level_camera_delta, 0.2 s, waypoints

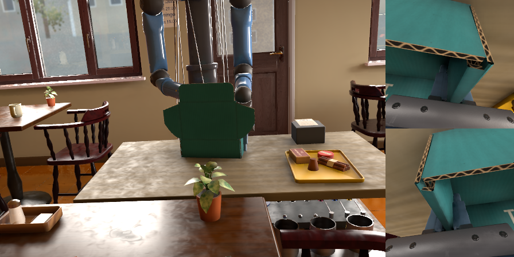R -62 450 1420, -14 90 -41, 97 3 -25, 16. L 170 460 1355, -10 91 -40, 97 -1 -26, 13. Base. Camera 484, -2 26 97, 100 7 0

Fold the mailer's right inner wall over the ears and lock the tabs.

R497501496499500509511 L500503500501500500497 B500500500
